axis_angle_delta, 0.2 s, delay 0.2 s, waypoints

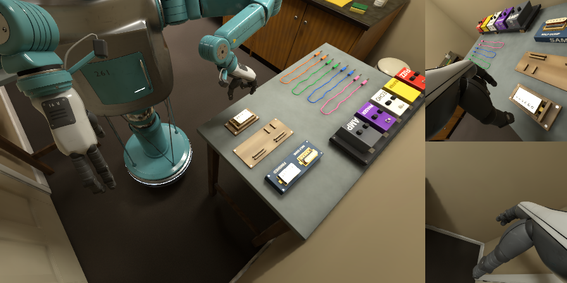R 552 -33 350, 0 0 -100, 100 0 0, 96, tips 15 -12 123, 21 106 124, 4 106 125. L 326 393 147, 0 0 -100, -3 -100 0, 45, tips 15 -6 124, 15 -88 125, 6 -44 74. Base. Camera 795 92 700, -49 20 -85, 37 93 1

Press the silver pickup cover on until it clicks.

done
